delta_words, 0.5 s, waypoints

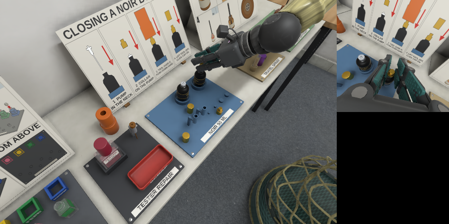R 100 416 475, -66 66 35, 47 0 88, 18. Base. Camera 524, -1 83 56, 100 2 0

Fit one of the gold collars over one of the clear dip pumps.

R left 5 down 1 away 2 tipnear 2 tipright 4 close 5 B500500500
